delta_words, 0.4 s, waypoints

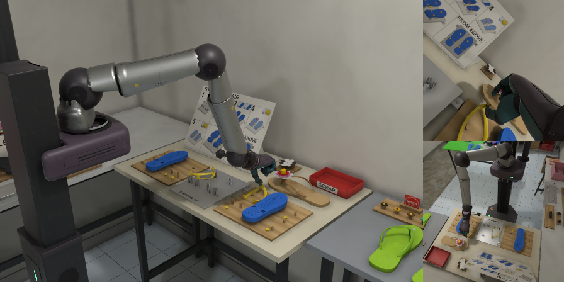R 165 746 1425, 24 94 23, 54 -32 78, 19, tips 15 23 124, 15 70 125, 7 44 74, -10 40 66, -21 39 60. Base. Camera 800, -1 38 92, 100 3 0

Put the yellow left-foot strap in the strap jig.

R left 6 up 31 near 8 tipaway 4 cw 10 tipleft 3 open 21t500485500i500515500m500500500r500500500l500500499 B500500500
